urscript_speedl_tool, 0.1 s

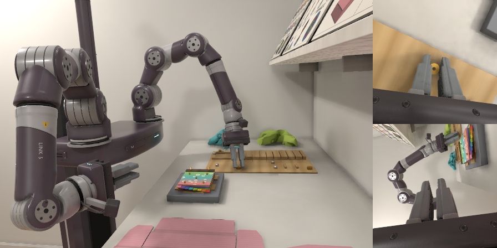R -141 209 658, 59 -2 81, 1 100 1, 12. L 171 331 1042, 2 91 -42, -100 -1 -5, 16. Base. Camera 356, -1 16 99, 100 6 0

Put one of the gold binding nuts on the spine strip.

speedl(in_tool([0.000, 0.000, 0.000, 0.00, 0.00, 0.00]), a=5) # right
rq_move(224) # right
speedl(in_tool([0.035, 0.008, -0.057, -0.04, -0.01, 0.08]), a=5) # left
rq_move(255) # left
set_base([0.000, 0.000, 0.00])
